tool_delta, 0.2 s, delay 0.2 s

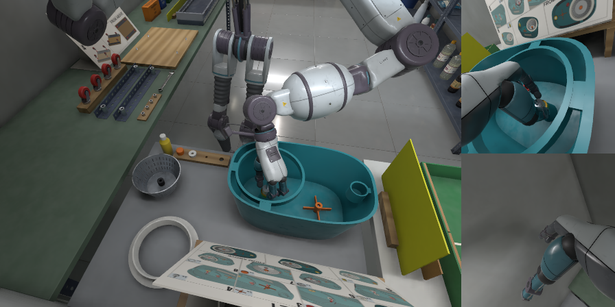R -293 -30 386, 30 43 -85, -92 -11 -37, 119, tips 21 -14 152, 30 130 154, 6 130 155. L 98 666 397, -2 100 -2, -46 0 89, 24, tips 31 -36 153, 27 -85 154, 0 -76 155. Camera 749, -2 78 63, 100 2 0

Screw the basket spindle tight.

R500500500t500500500 L500500500500500500479t495494499i501507500m504503500
